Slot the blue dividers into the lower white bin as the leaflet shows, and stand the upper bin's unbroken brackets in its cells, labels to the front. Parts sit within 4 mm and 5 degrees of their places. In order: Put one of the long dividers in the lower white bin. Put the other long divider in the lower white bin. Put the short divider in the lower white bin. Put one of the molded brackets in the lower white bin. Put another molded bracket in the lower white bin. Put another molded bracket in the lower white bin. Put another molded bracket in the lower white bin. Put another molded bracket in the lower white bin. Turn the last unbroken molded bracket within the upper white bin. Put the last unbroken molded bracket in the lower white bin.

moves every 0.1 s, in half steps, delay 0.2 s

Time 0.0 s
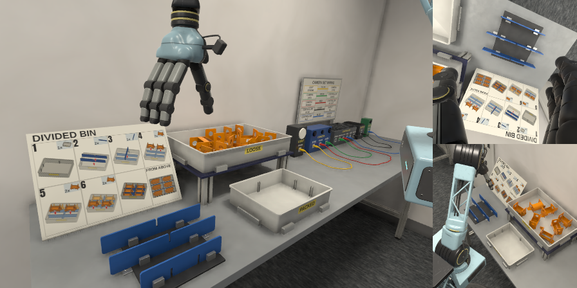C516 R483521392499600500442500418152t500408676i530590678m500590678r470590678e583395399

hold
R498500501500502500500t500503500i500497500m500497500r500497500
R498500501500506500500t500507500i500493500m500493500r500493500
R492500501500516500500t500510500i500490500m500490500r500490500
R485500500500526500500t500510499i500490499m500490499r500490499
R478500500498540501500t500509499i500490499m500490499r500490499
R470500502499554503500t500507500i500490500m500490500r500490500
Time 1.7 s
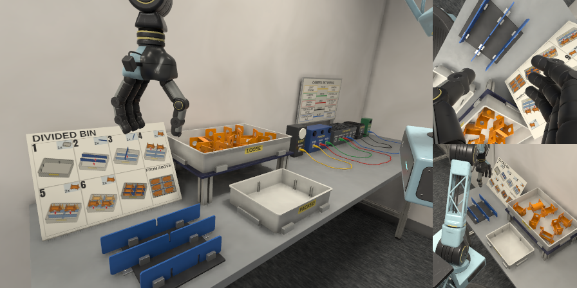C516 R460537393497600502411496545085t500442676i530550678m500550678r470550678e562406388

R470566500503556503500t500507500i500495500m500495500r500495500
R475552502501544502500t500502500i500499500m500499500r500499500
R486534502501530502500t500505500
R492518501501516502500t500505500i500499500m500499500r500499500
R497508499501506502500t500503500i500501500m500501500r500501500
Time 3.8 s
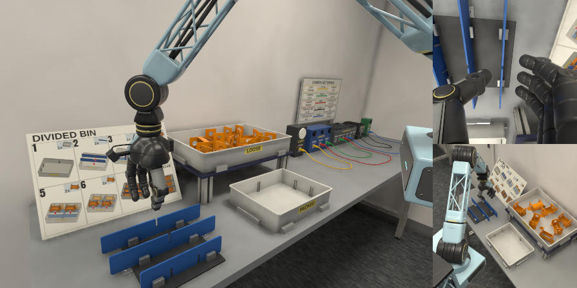C516 R460584395497600504439495579039t500468675i530531678m500531678r470531678e539429383

Rt500497501i500501501m500501501r500501501
hold
hold
hold
R500502500t500501500i500498500m500498500r500498500
R500506500t500504500i500495500m500495500r500495500
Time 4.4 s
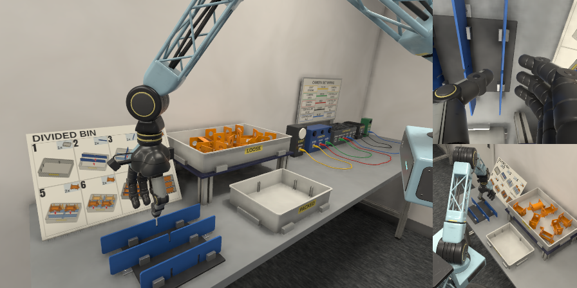C516 R460586395496600504439494579038t500469676i530530678m500530678r470530678e538431383

R502518499i500495500m500495500r500495500
R502528499t500504500i500495500m500495500r500495500
R502538499498502501500t500504500i500495500m500495500r500495500
R500542500t500504500i500495500m500495500r500495500
R500540500t500504500i500495500m500495500r500495500
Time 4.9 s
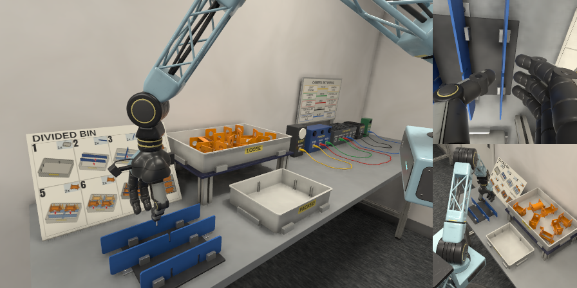C516 R460593395496600504440495579025t500474676i530523678m500523678r470523678e536434384

R500532500t500504500i500495500m500495500r500495500
R502522499t500504500i500495500m500495500r500495500
R501510502t500504501i500495500m500495500r500495500
Rt500504501i500495500m500495500r500495500
R500500500t500504500i500495500m500495500r500495500
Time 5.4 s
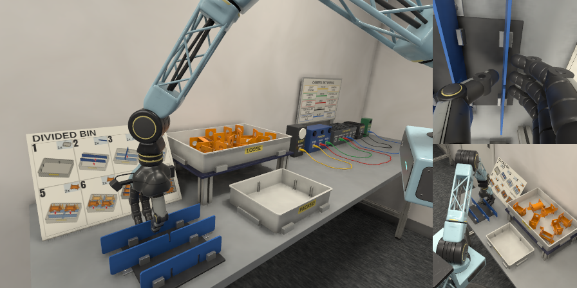C516 R460600395496600504440495579014t500479676i530516678m500516678r470516678e533439384

Rt500506500i500494500m500494500r500494500
Rt500506500i500494500m500494500r500494500
Rt500505500i500495500m500495500r500495500
Rt500501499i500499499m500499499r500499499
Rt500510495i500495497m500495497r500495497
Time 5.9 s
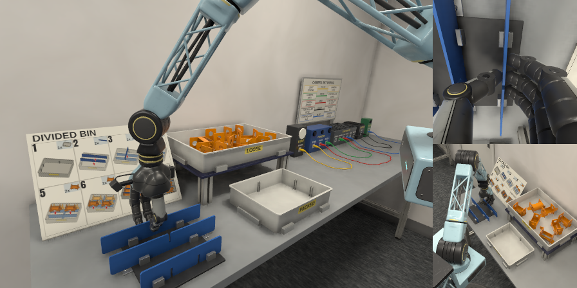C516 R460600395496600504440495579001t500485677i530509679m500509679r470509679e533439384

Rt500520490i500490495m500490495r500490495
Rt500526486i500487494m500487494r500487494
Rt500524487i500487494
Rm500487494r500487494
R500494500
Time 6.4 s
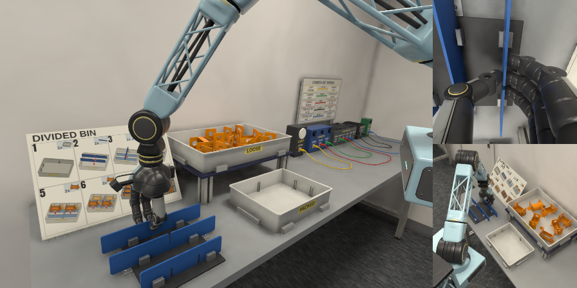C516 R460600395496600504440495580000t500487675i530509678m500509678r470508678e533440384

R500486500
R500464500
R503442501
R511420506
R523410514
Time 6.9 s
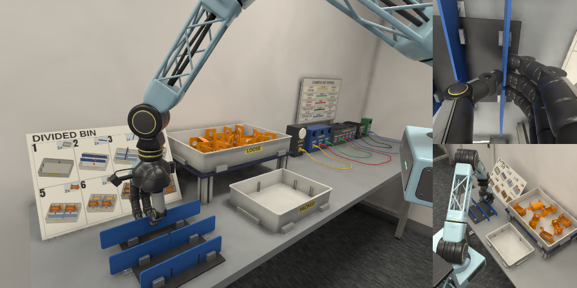C516 R460592395496600504440494579000t500487675i530509678m500508678r470508677e536435384

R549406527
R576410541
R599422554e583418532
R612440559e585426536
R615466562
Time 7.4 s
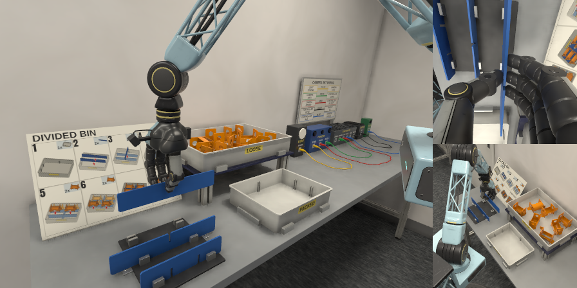C516 R475569404495600504440494579000t500487675i530509678m500508677r470508677e554413388

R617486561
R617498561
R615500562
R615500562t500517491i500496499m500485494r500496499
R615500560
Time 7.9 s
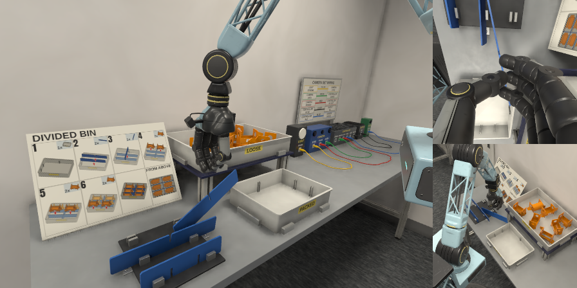C516 R507565420495600504439494579000t500494672i530497672m500511678r470497672e572401397

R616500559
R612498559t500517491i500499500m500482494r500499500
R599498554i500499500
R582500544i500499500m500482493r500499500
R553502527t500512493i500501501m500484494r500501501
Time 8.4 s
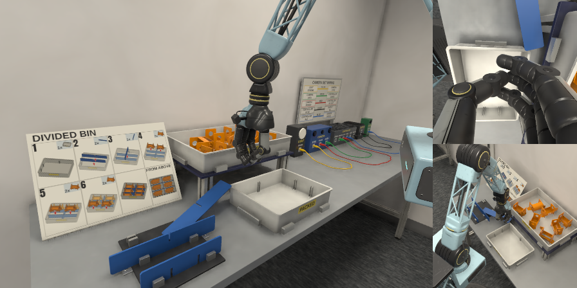C516 R539564438495600504439494579000t500495672i530495673m500512679r470495672e588394406

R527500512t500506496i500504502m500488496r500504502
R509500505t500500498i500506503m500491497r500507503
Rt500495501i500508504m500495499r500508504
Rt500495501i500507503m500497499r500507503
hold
